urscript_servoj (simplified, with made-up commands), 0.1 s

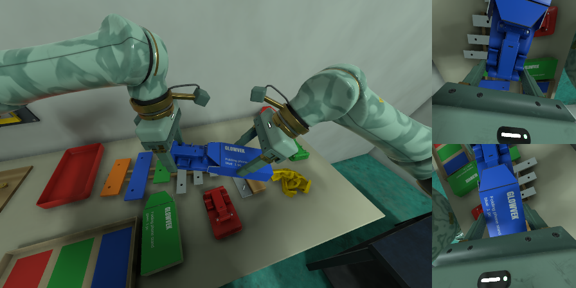R joints 85 42 -57 123 -112 93 140, 441 -59 962, 0 60 -80, 100 -1 0, 77. L joints 116 35 -84 117 141 -113 30, 441 101 973, 1 -8 -100, -100 1 -1, 73. Torso joints 203. Base. Camera 210 1 1237, 71 1 -71, 1 -100 0
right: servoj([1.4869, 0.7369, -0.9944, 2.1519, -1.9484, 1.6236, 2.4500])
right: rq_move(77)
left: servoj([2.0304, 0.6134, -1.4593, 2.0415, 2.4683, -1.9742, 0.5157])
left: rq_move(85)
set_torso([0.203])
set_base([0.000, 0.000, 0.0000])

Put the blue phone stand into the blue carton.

right: rq_move(88)
left: servoj([2.0353, 0.5413, -1.4800, 2.0107, 2.4531, -1.9646, 0.5471])
left: rq_move(108)
set_base([0.000, 0.000, 0.0004])
